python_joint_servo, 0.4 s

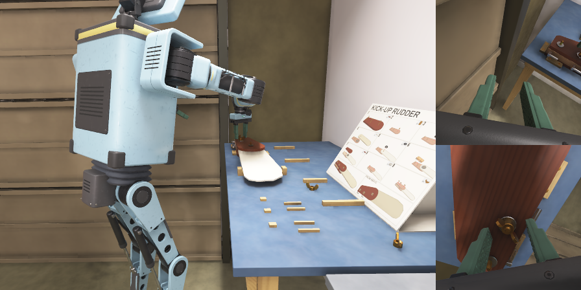R joints 85 15 -84 65 -104 85 153, 554 -97 75, 0 1 -100, -97 23 0, 48. L joints 20 43 -18 134 -147 66 21, 451 215 168, 75 -35 -57, -42 -91 0, 35. Torso joints 506. Base. Camera -563 -914 348, 73 64 -23, 65 -76 -2
right.servo_j([1.484, 0.268, -1.464, 1.131, -1.816, 1.487, 2.662])
right.gripper.move(0.048)
left.servo_j([0.358, 0.759, -0.315, 2.344, -2.569, 1.150, 0.362])
left.gripper.move(0.035)
torso.move(0.506)
base.move(0.000, 0.000, 0.000)

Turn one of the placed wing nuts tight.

right.servo_j([1.505, 0.268, -1.510, 1.125, -1.779, 1.457, 1.802])
left.servo_j([0.357, 0.760, -0.315, 2.343, -2.568, 1.149, 0.361])
